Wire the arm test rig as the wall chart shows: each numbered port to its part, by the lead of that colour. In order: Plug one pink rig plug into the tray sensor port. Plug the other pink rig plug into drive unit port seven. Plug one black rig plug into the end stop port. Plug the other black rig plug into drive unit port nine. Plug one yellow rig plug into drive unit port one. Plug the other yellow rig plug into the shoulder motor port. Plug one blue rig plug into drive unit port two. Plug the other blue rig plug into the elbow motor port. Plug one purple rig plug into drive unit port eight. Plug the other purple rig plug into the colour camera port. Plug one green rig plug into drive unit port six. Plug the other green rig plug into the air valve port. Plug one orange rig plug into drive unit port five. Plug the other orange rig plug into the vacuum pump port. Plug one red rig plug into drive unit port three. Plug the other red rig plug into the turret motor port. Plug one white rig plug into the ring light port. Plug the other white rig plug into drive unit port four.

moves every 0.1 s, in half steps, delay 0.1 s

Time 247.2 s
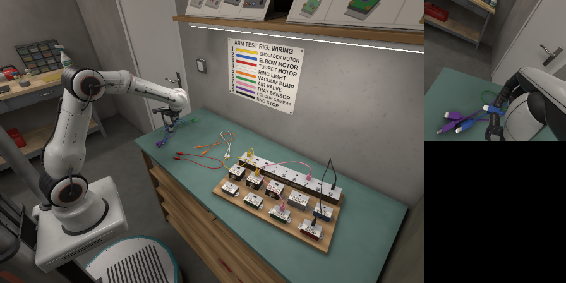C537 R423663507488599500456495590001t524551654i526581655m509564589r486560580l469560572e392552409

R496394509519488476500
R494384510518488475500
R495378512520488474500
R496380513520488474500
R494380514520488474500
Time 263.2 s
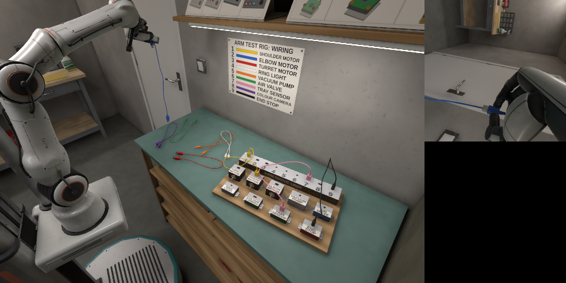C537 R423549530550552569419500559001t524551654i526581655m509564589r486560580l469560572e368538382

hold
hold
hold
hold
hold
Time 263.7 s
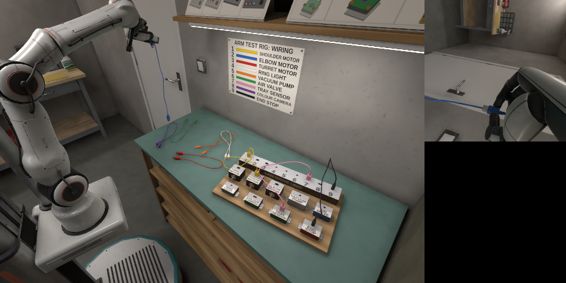C537 R423549530550552569419500559001t524551654i526581655m509564589r486560580l469560572e368538382

hold
hold
hold
hold
hold
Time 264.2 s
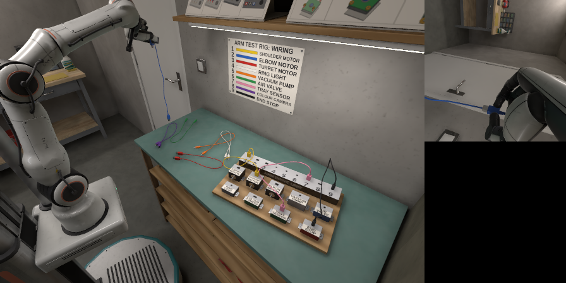C537 R423549530550552569419500559001t524551654i526581655m509564589r486560580l469560572e368538382

hold
hold
hold
hold
hold
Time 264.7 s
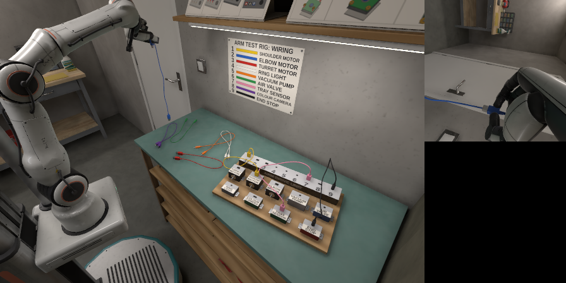C537 R423549530550552569419500559001t524551654i526581655m509564589r486560580l469560572e368538382

hold
hold
hold
hold
hold
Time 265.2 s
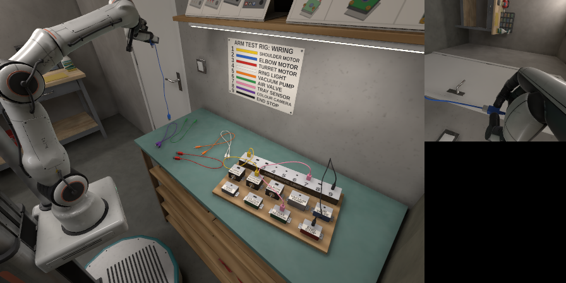C537 R423549530550552569419500559001t524551654i526581655m509564589r486560580l469560572e368538382

hold
hold
hold
hold
hold
hold
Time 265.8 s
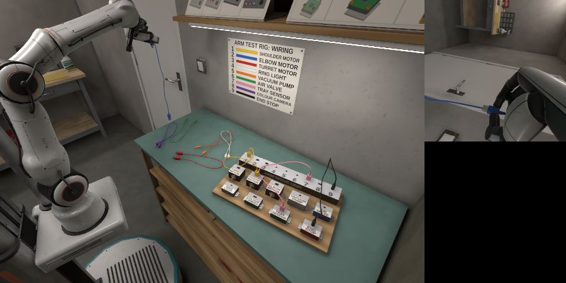C537 R423549530550552569419500559001t524551654i526581655m509564589r486560580l469560572e368538382

R511506486500504500500
R522514477500510500500
R527518470500512500500
R529522469498514501500
R533524467498516501500
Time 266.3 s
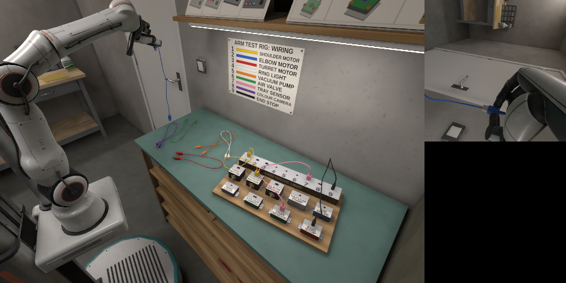C537 R428553525555552566423500564001t524551654i526581655m509564589r486560580l469560572e367538379

R536526465498518501500
R535526464500522500500
R537526463500524500500
R537526463498530501500
R535528464499536503500
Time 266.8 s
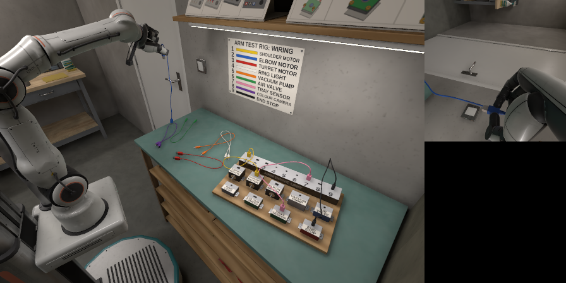C537 R439560515566553553438499578001t524551654i526581655m509564589r486560580l469560572e363538373

R528522472502536504500
R521516480504534507500
R517512485504532507500
R515510485507532510500
R511504487514532513500
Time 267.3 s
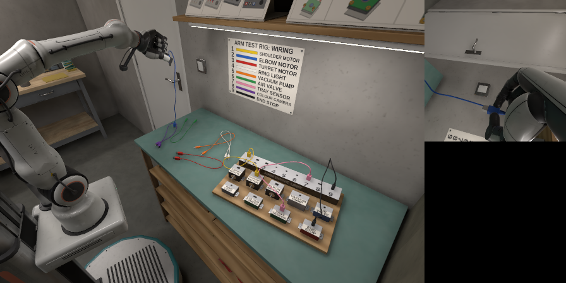C537 R446566508576556532465494594001t524551654i526581655m509564589r486560580l469560572e360538369

R509502491517532516500
R507502492518530518500
R512502489520528517500
R515504485523530518500
R520510483522530516500
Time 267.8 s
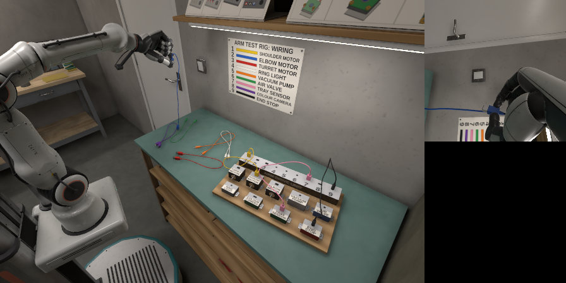C537 R450568506573565521496474596001t524551654i526581655m509564589r486560580l469560572e360538368

R526516477518532513500
R533518472514534511500
R537522467514538509500
R551530455514548513500
R567540443516554519500
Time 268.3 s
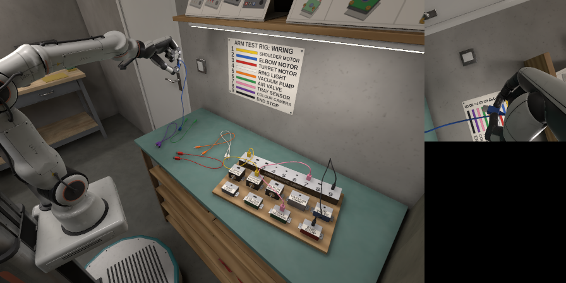C537 R458574498569572509530460586001t524551654i526581655m509564589r486560580l469560572e360538368

R574544439521550523500
R573544437525546527500
R571542434528542528500
R567538438528538524500
R561534444525538518500
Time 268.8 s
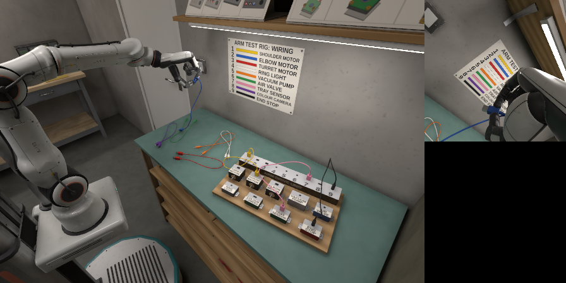C537 R476587481550587502573457554001t524551654i526581655m509564589r486560580l469560572e363538373

R551532451520536512500
R540528459513530507500
R533522467509526504500
R526516475505520502500
R517508485503514501500
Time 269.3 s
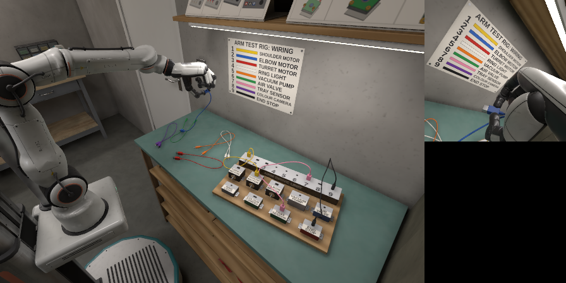C537 R488595471541591504588459524001t524551654i526581655m509564589r486560580l469560572e366538377

R507502492
R500500496
hold
hold
hold
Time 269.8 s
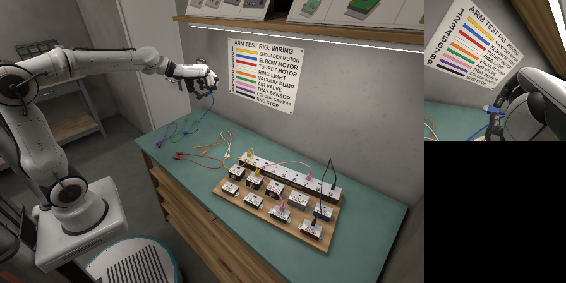C537 R489596469541591502589459520001t524551654i526581655m509564589r486560580l469560572e367538378

hold
hold
B506501500
B520504500
B535507500
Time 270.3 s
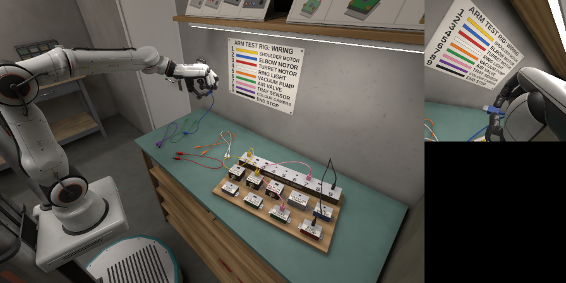C537 R490596470542591503589459520001t524551654i526581655m509564589r486560580l469560572e368538379

R506504503498500501500 B543509500
B541509500
B532507500
B516503500
hold
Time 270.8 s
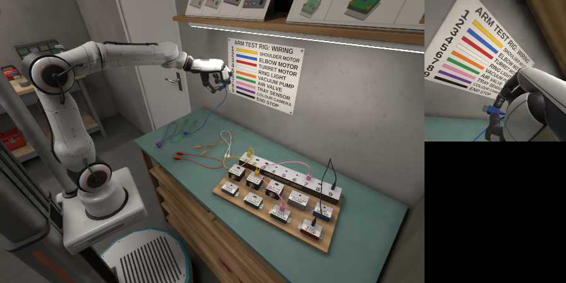C537 R506597485541591502589460520001t524551654i526581655m509564589r486560580l469560572e383538393

hold
hold
hold
hold
hold
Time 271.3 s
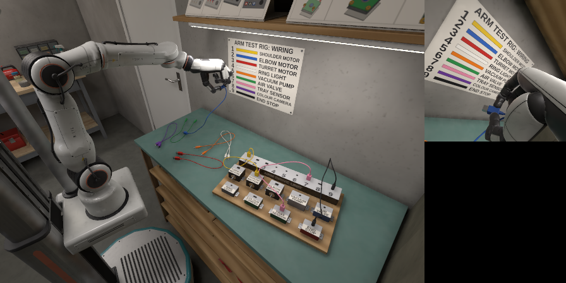C537 R506596484541591502589459520001t524551654i526581655m509564589r486560580l469560572e384538393

hold
hold
hold
hold
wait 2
R507506487507506501500
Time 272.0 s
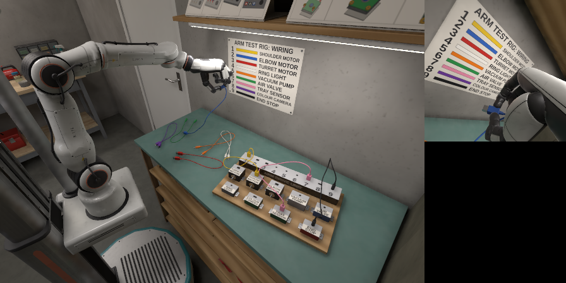C537 R506596484541591502589459520001t524551654i526581655m509564589r486560580l469560572e384538393

R515516477514512502500
R523526466522518502500
R530532457526526502500
R537540449528536506500
R542546442526542511500
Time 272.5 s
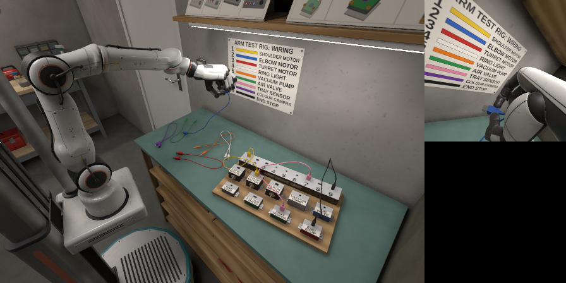C537 R510602478540591510591459501001t524551654i526581655m509564589r486560580l469560572e384538393

R545546443524548519500
R541542449521550527500
R534534457517550532500
R527526466514552531500
R518518477512554523500
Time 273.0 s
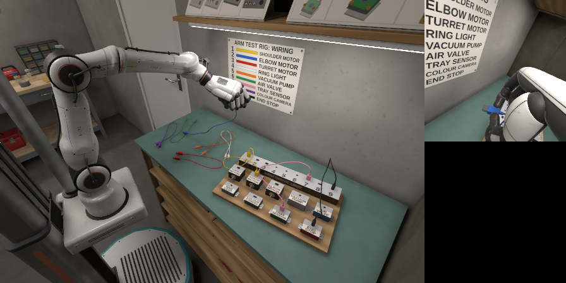C537 R521614465527595516587483454001t524551654i526581655m509564589r486560580l469560572e395540400

R510512488509558518500
R504506495506560511500
R500502500501560506500
R498500501500560504500
R500502500504560503500
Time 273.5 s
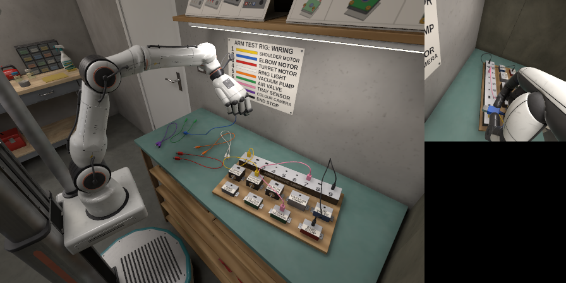C537 R524617461522597513550500413001t524551654i526581655m509564589r486560580l469560572e410548413

R502506495508560503500
R503510489514560502500
R509514482523556501500
R514518475531552500500
R515518472534550496500
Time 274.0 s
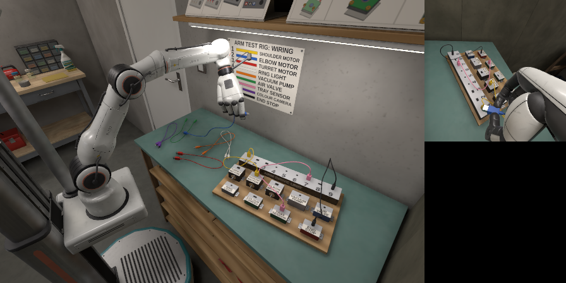C537 R526620459527596511495512401001t524551654i526581655m509564589r486560580l469560572e423558422

R511518474533550494500
R506512481529552496500
R503508485524556499500
R503504492522556507500
R503500496523552515500
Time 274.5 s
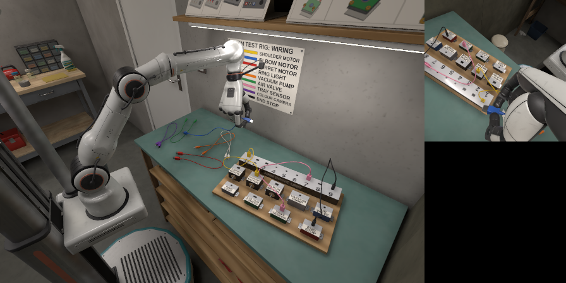C537 R530624453540589520450540423001t524551654i526581655m509564589r486560580l469560572e428559416

R502498495529546521500
R501498493538542525500
R503498492543540523500
R503498492544538520500
R499498494542540521500
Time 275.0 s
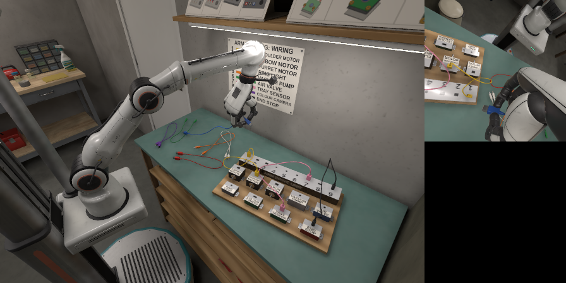C537 R530625453534590529416542467001t524551654i526581655m509564589r486560580l469560572e440567411

R501498493541540522500
R503500489541540526500
R505504484542536528500
R514516475548532527500
R520526465551530521500
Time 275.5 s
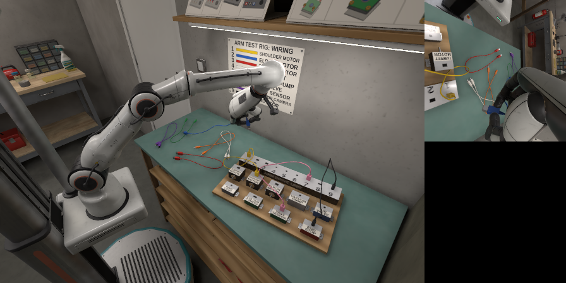C537 R531625452529583548404524516001t524551654i526581655m509564589r486560580l469560572e443567400

R530540449551530512500
R534552440551530503500
R533560442545526495500
R527564452534522491500
R516564469520514492500
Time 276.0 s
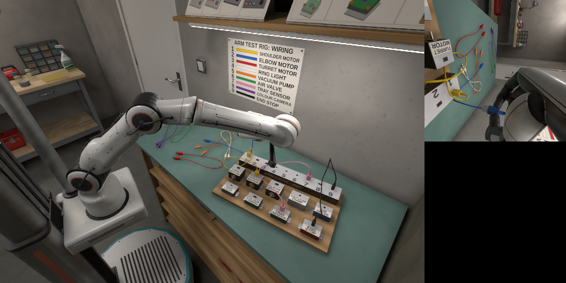C537 R539636441537559572412499547001t524551654i526581655m509564589r486560580l469560572e446570384

R506560486509506495500
R501542497
R497530499
R496512500
R496504500
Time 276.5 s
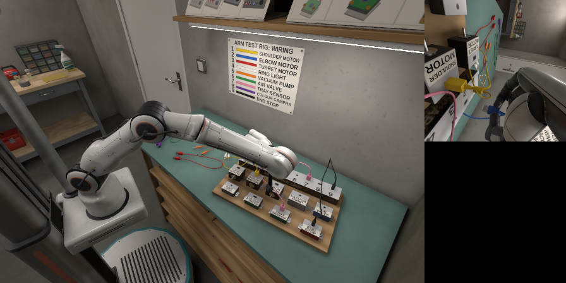C537 R543650437543550575415496552001t524551654i526581655m509564589r486560580l469560572e450574381

hold
hold
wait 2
R496498502
hold
R496498502
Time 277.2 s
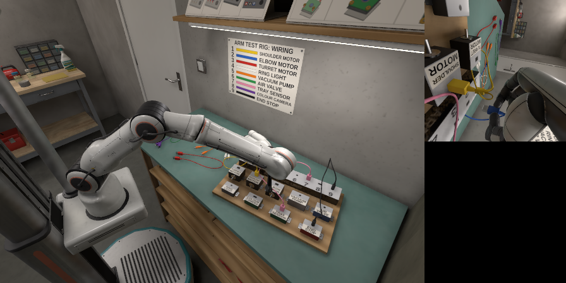C537 R542650437543551575415496552001t524551654i526581655m509564589r486560580l469560572e449574381

hold
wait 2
R503482505500500496500
R506464512500498491500
R509446518499496489500
R513434520498496488500
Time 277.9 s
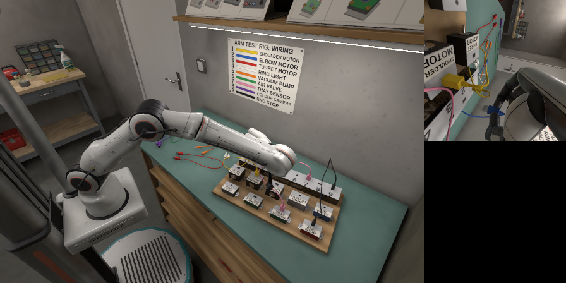C537 R543647438544549575414499551001t524551654i526581655m509564589r486560580l469560572e449573382

R520418526500496482500
R523408531500494478500
R525396535501494475500
R525392535501494475500
R525392535500494473500
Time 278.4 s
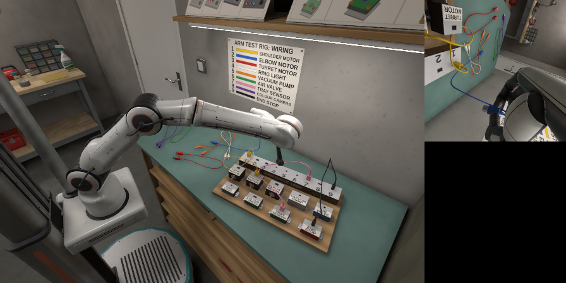C537 R550624446548542577413515547001t524551654i526581655m509564589r486560580l469560572e446569385

R521404532501496475500
R501466506503500492500
R482532478502504512500
R471576461503508523500
R464592458501508529500
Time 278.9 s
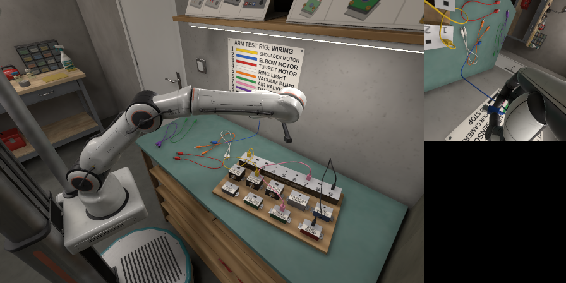C537 R552610450551537578414523545001t524551654i526581655m509564589r486560580l469560572e445568387

R464598458502506530500
R468594460501506529500
R474588466501506524500
R479576477500504518500
R486566487
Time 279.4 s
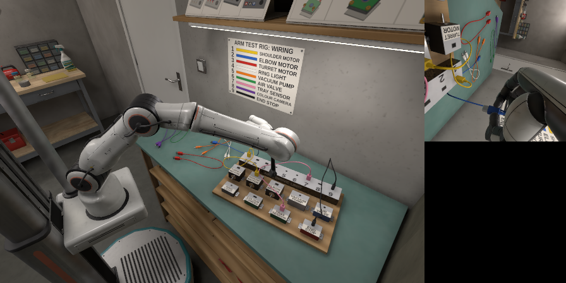C537 R544636439546548575414500552001t524551654i526581655m509564589r486560580l469560572e446569382

R493554495498500505500
R496540500
R497526499
R497512499
hold
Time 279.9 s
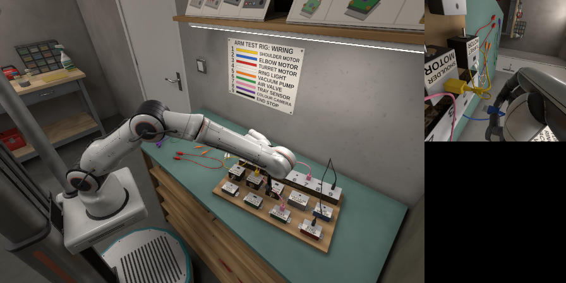C537 R542650437543550575415496552001t524551654i526581655m509564589r486560580l469560572e449574381

hold
hold
R497514499
R496530500
R496532500497500499500
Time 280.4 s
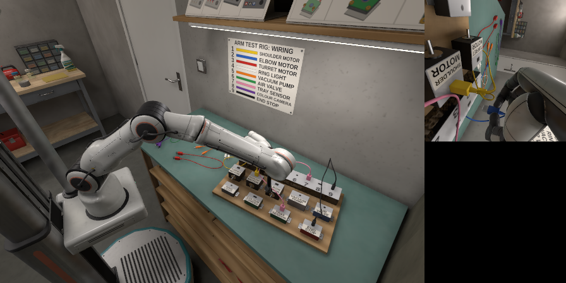C537 R542653437543551575415496552001t524551654i526581655m509564589r486560580l469560572e450574381

R497520499
R497508499
hold
hold
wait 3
R498502501
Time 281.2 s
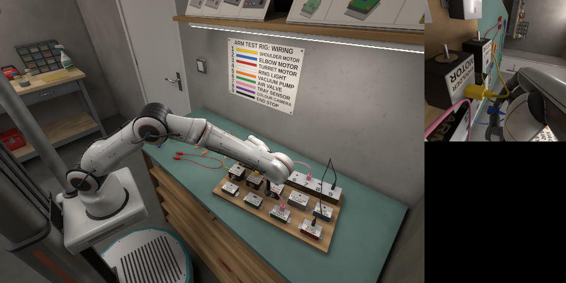C537 R542657437544551574415497552001t524551654i526581655m509564589r486560580l469560572e451576381

R498508501
R496510502503502501500
R496508502
R497508499
R497506499
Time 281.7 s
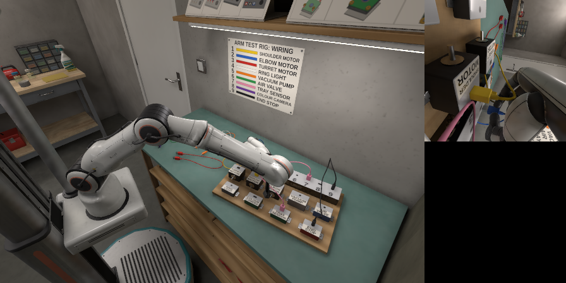C537 R542659437544551574415496553001t524551654i526581655m509564589r486560580l469560572e451576381

R498504501
R498504501
R498504501
R498506501
R498508501
